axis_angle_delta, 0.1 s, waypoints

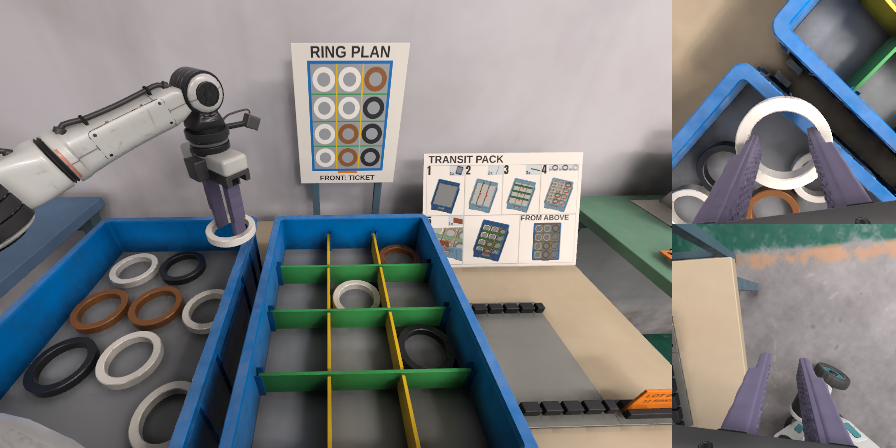R 370 -430 955, 0 0 -100, -96 -29 0, 28. L 487 462 930, 0 0 -100, -17 -99 0, 50. Base. Camera 147 41 1291, 72 38 -58, 47 -89 0

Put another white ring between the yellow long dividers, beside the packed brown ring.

right position: 0.0 0.0 0.0; rotation: 0.12 0.04 0.99 0.4; gripper: 2.7
left position: 5.3 -7.7 0.0; rotation: -0.74 -0.37 -0.56 0.7; gripper: 5.1
base: 0.0 0.0 0.1
